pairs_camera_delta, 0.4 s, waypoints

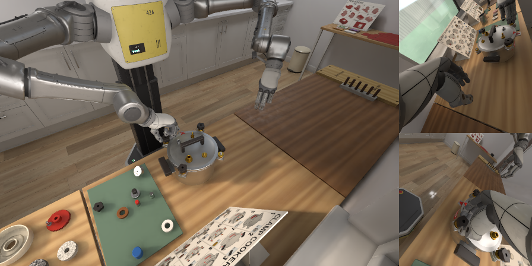R -137 17 747, -3 71 71, 82 -38 42, 25, tips 15 29 134, 27 71 136, 7 70 135, -11 45 61. L 260 -128 800, -2 71 71, 30 -67 68, 32, tips 15 -27 135, 26 -74 136, 7 -75 136, -11 -43 71. Base. Camera 703, 2 -71 -71

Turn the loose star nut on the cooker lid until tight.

R: position x=-2 y=-1 z=+0 rotation rx=+0.0 ry=+8.6 rz=+7.2 grip=+2 thumb thumb_x=+0 thumb_y=-1 thumb_z=+0 index index_x=+0 index_y=+1 index_z=+0 middle middle_x=+0 middle_y=+1 middle_z=+0 | L: position x=-1 y=+0 z=+0 rotation rx=-0.1 ry=+0.1 rz=-0.2 grip=-1 thumb thumb_x=+0 thumb_y=+0 thumb_z=+0 middle middle_x=+0 middle_y=+0 middle_z=+0 ring ring_x=+0 ring_y=+0 ring_z=+0 | base forward=+0 left=+0 turn_left=+0.0
